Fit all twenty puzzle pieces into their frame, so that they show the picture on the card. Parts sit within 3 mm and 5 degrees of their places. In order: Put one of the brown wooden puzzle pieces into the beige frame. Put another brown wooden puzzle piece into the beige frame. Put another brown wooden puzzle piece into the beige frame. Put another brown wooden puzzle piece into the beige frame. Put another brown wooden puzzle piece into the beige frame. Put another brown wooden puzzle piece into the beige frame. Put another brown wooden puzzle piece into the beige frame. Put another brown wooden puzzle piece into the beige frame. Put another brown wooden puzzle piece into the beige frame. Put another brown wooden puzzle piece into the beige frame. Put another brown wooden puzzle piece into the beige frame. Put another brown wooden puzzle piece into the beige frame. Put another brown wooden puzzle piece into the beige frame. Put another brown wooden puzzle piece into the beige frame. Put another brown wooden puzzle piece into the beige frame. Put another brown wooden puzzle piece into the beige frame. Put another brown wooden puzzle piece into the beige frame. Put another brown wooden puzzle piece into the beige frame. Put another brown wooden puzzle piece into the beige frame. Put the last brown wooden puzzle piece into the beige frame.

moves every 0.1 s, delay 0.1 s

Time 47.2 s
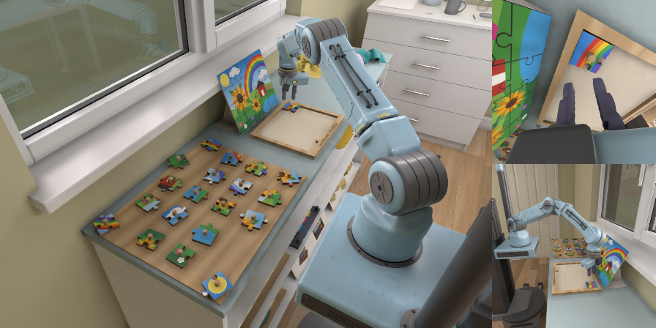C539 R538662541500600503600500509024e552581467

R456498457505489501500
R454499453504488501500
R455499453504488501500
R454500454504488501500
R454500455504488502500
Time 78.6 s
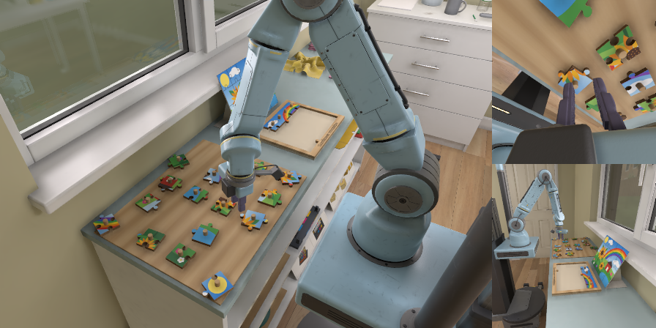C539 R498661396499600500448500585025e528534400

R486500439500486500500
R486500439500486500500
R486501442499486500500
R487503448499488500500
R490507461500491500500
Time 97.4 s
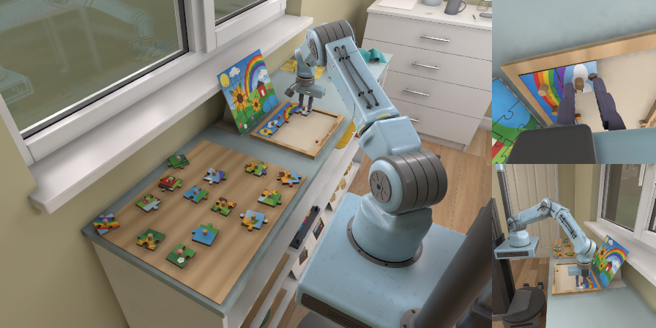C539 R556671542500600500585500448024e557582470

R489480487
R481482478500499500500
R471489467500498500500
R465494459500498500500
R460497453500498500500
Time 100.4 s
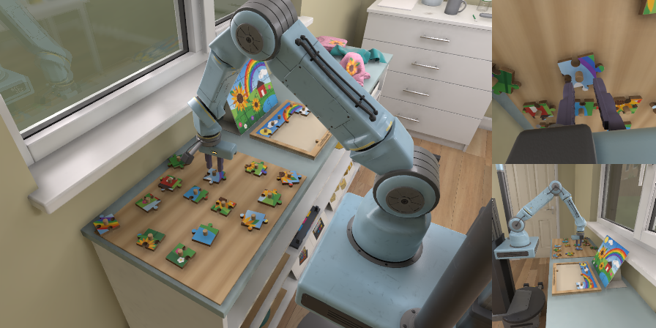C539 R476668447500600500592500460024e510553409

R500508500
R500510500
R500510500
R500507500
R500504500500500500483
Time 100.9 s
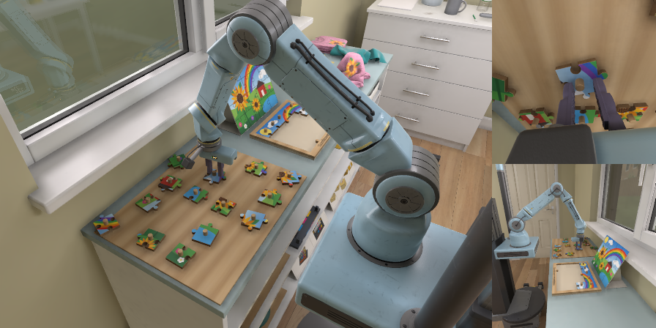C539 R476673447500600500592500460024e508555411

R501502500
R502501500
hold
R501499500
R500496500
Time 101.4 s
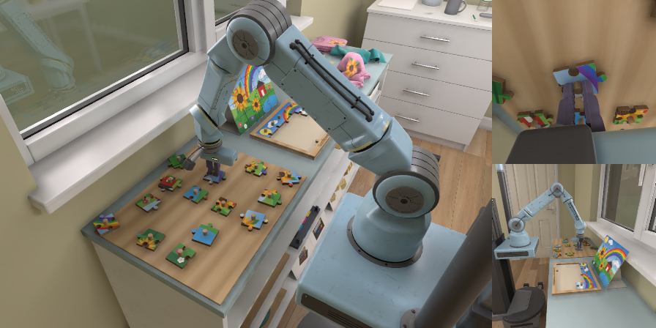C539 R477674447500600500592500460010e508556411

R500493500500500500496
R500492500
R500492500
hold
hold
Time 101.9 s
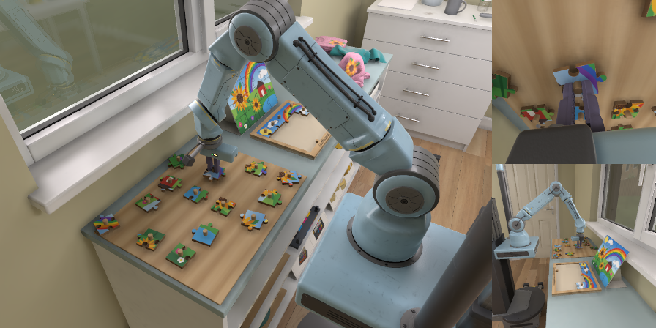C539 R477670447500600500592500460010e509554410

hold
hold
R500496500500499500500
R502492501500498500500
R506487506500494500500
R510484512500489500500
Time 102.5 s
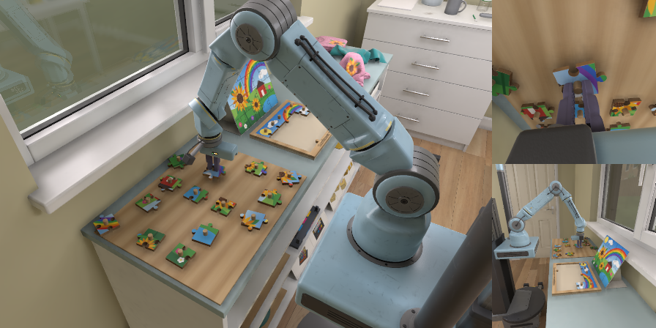C539 R477668447500600500592500462010e510553410

R516484518500482500500
R522487524500476500500
R526492529500471500500
R528497531500468500500
R529499532500468499500
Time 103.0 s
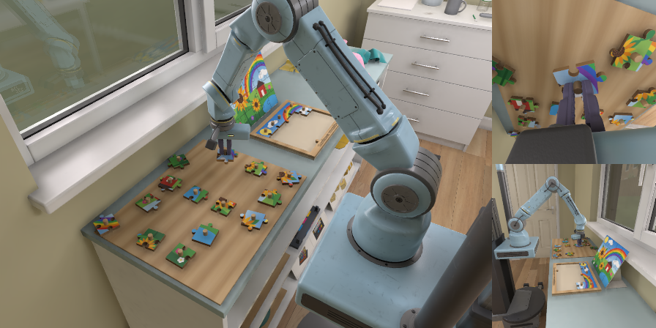C539 R487661458500600500600500499010e521547419

R529500532500468499500
R529500532500468500500
R529500531500468500500
R529500531500468500500
R528500531500468500500
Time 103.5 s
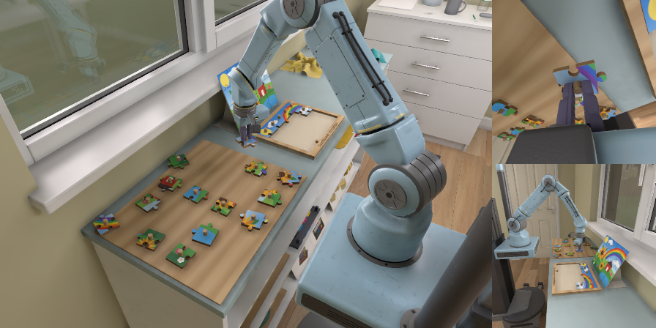C539 R503661475500600500582500558010e535547435

R529500532500468500500
R529500532501468500500
R529500532501467500500
R529500531500467500500
R529500532500468500500
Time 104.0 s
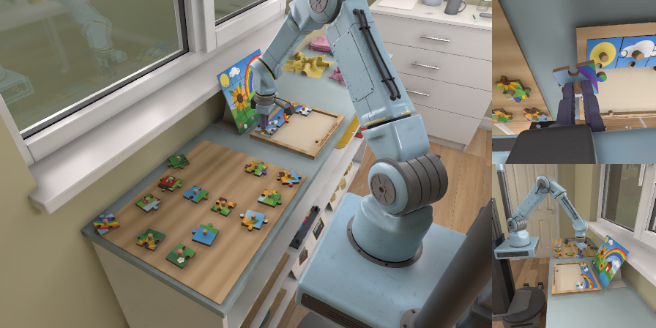C539 R518661493500600501533499594010e551550447

R529500532500468500500
R529500531500467500500
R529500531500468500500
R529500531500468500500
R529500532500467500500
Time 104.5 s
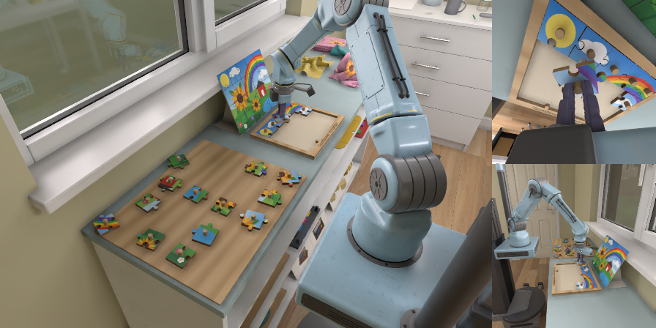C539 R534661510500600500472500596010e568557458

R528500531500469500500
R527501529500470500500
R523504524500475500500
R517506518500481500500
R510509512500488500500
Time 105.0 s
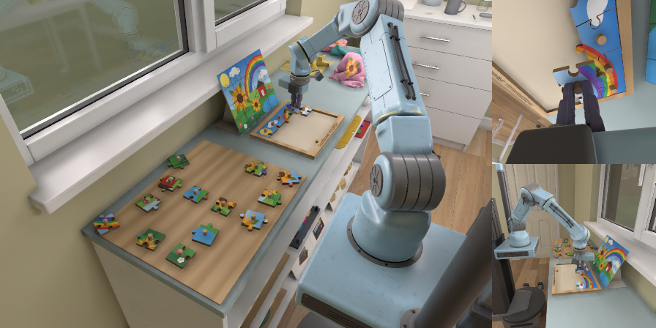C539 R549662526500600500425500566010e581566465

R505512506500494500500
R502514502500497500500
R501513501
R500509500
R500506500
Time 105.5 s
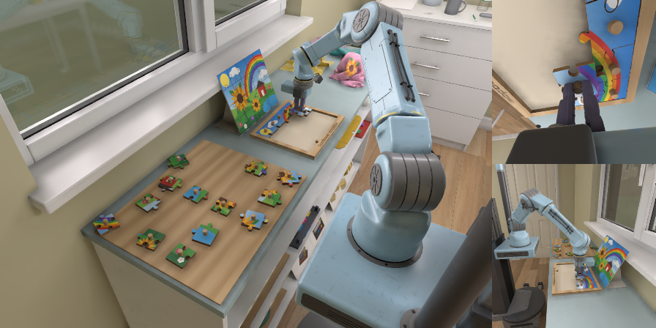C539 R552668529500600500417500556010e583572468

R500503500
hold
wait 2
R500501500
R500503500
R500504500
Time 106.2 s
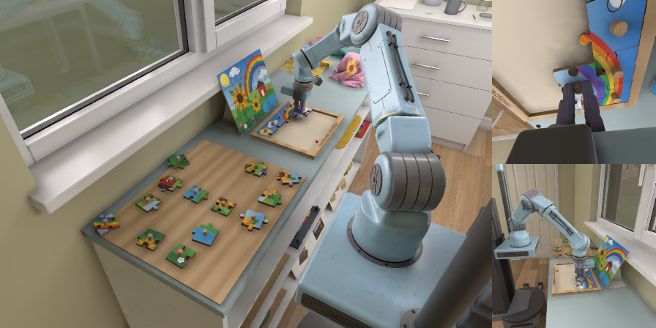C539 R552670529500600500417500556010e583573469

R499504500
R500504500
R500504500
R500504499
R500504499
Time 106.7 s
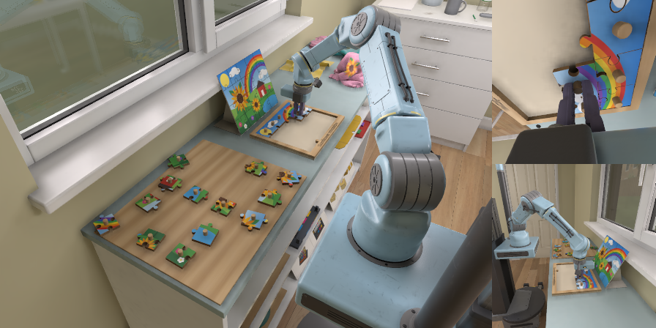C539 R552672529500600500417500556010e582575469

hold
R501501500
hold
hold
hold
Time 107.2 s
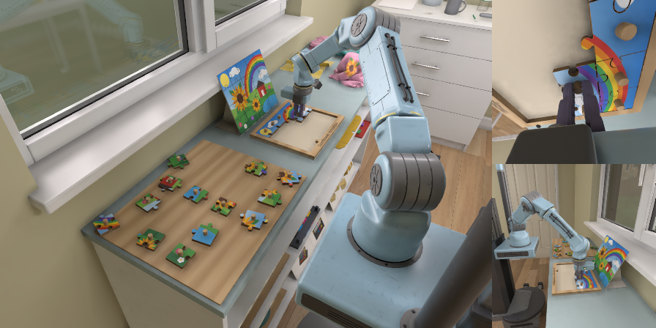C539 R552673529500600500417500556010e582575470

R500499500500500500514
hold
R500498500
R501498499
R501495499
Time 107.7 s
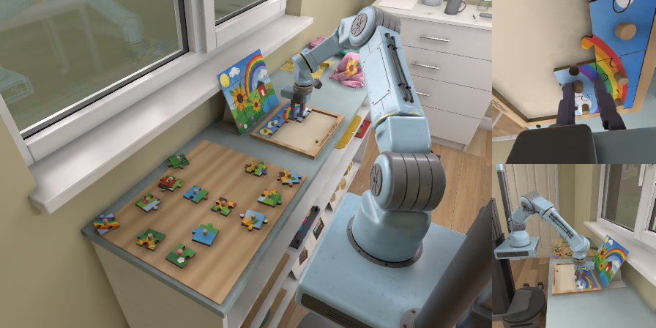C539 R552673529500600500417500556024e583575469

R500492500
R498486498e503493497
R495481495499501500500
R488480488499504501500
R479482480498506501500
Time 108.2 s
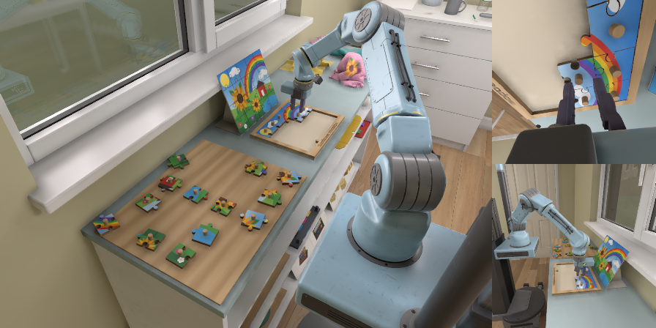C539 R552667528500600499418500557024e583571468

R469488470497509502500
R462494462497512502500
R456498456497514503500
R456499455497514503500
R455500455497514504500
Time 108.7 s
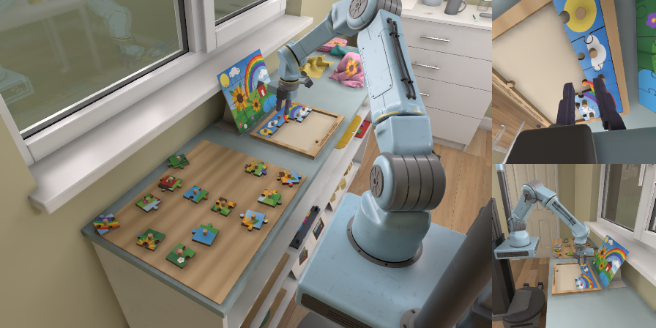C539 R534661511495600495430500571024e575560461

R454500455497514504500
R455500455497514504500
R454500455497514504500
R454500455498515504500
R455500455498515504500
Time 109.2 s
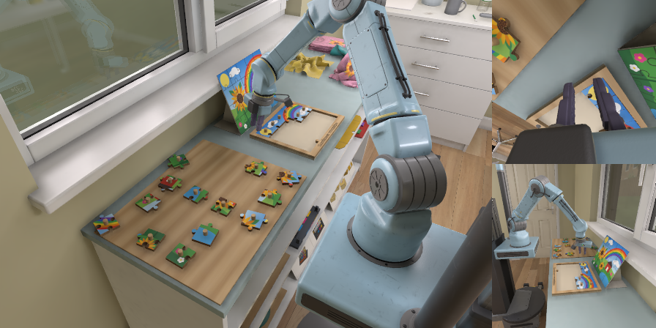C539 R509661486486599492452500588024e562553454

R455499455498514505500
R455499456498514505500
R454500455498514505500
R455500456499514504500
R454499455500514504500
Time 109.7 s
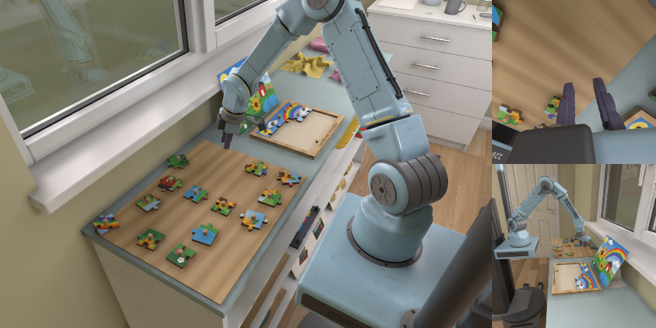C539 R484661461476597494477500597024e544549443

R454500455500514505500
R454500456500514505500
R455499456500514505500
R456499456500514505500
R456499457500514505500
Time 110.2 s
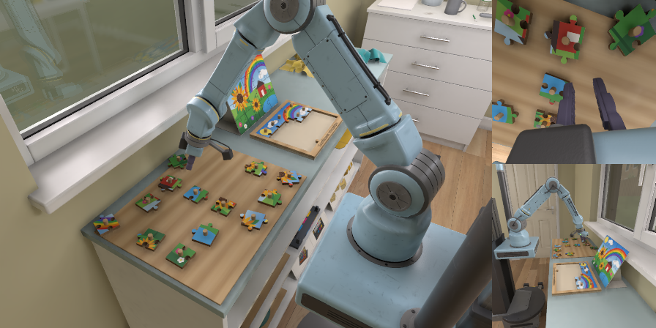C539 R459661437467595502505500600024e523548422

R456500458501514504500
R455500456501514504500e469509445
R455500456502514505500e473512446
R457500459502514505500
R459501460502513504500
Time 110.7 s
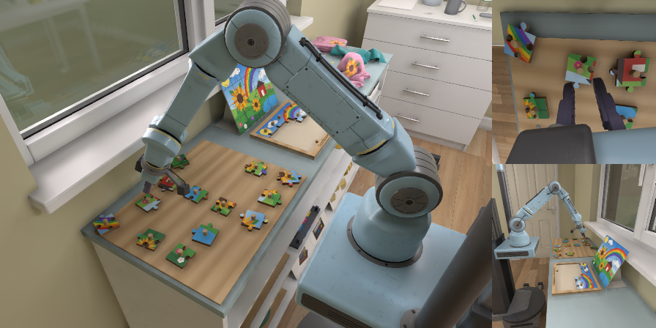C539 R434661413461591512531500595024e505552394

R460502463502513503500
R467506472501510503500
R475509481501507502500
R483511492501504501500
R489511498
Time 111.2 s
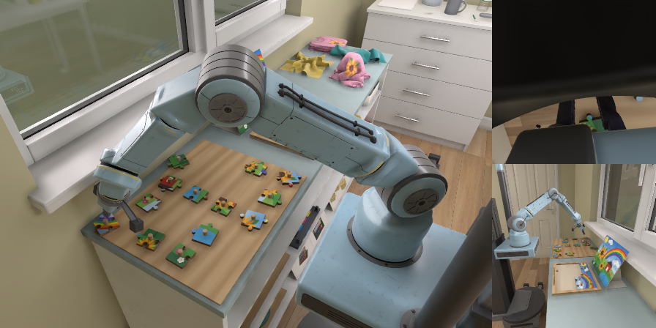C539 R415663396460589523550500587024e495564369

R495509502
R498506502
R499502500
hold
R500501500
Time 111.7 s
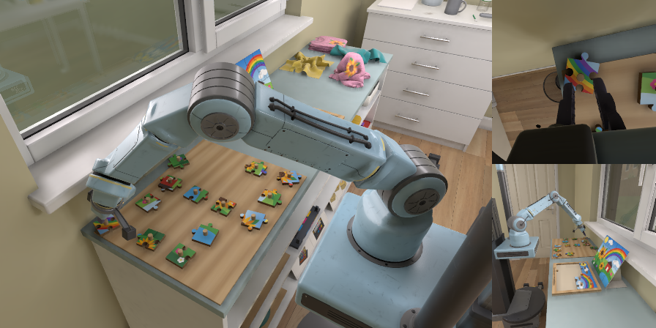C539 R412667396460588524551500586024e492569368

hold
hold
hold
R499501501
R499503501
R498506502
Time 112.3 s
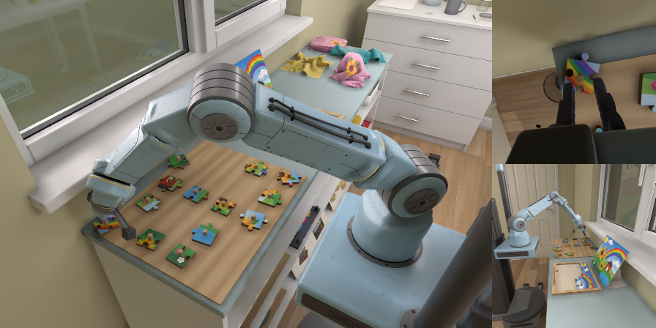C539 R411668396460588524551500586024e492569368

R498508502500501500500
R497509503
R496508502
R497507502
R499505501500500500483
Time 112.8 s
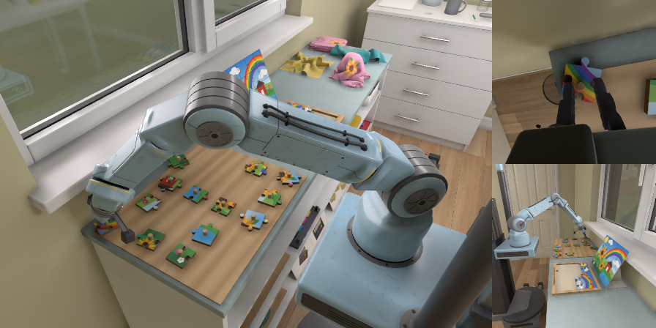C539 R410672397460588524551500586024e490573369

R500501501
R500500502
R501499501
R501498500
R502496499
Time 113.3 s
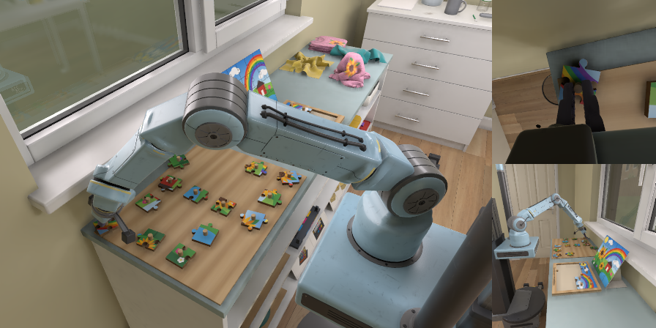C539 R410673398460588524551500586010e490574370

R503494499500500500496
R503493498500500500504
R502494498
R501496499
hold
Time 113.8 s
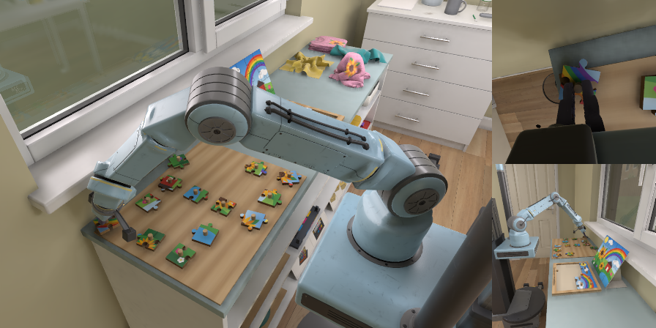C539 R411669397460588524551500586010e491571369

hold
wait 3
R503497500
R507492500
R514487504500502500500
R522484511500504500500
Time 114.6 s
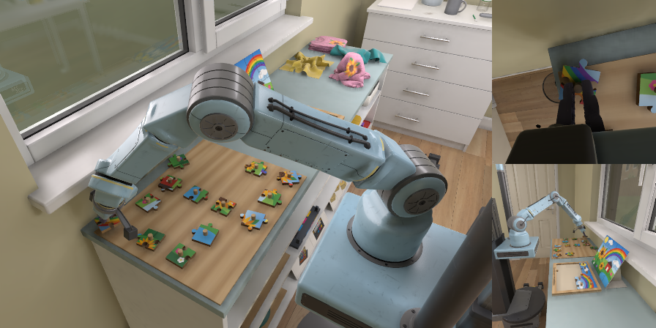C539 R413668397460588524551500586010e492569369

R532484522500507500500
R540487531500510500500
R544493538500512500500
R545497543500512500500
R544500545500512500500
